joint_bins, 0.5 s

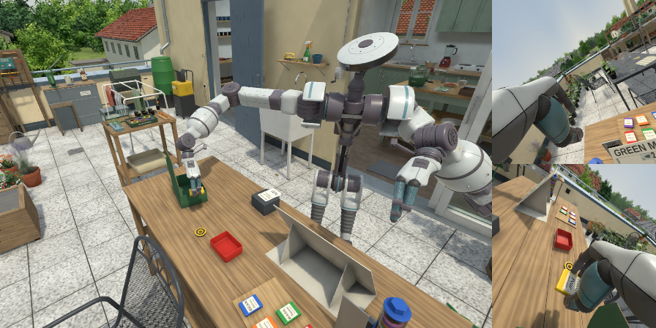R joints 93 108 -107 97 125 -47 -65, 373 -713 162, 2 0 -100, 83 55 1, 50, tips 21 22 153, 30 92 155, 5 93 154. L joints 63 37 -35 118 41 -79 32, 707 105 467, 38 -14 -91, -85 33 -40, 23, tips 21 -28 153, 23 -88 154, 9 -54 93. Torso joints 568. Base. Camera 1346 -105 934, -83 -28 -49, -31 95 -2

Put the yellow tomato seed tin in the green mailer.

140 148 118 99 145 105 92 75 128 128 128 128 128 128 128 128 128 127 128 128 127 128 129 128 49 128 128 128 128 128 128 128 128 128 129 128 128 128
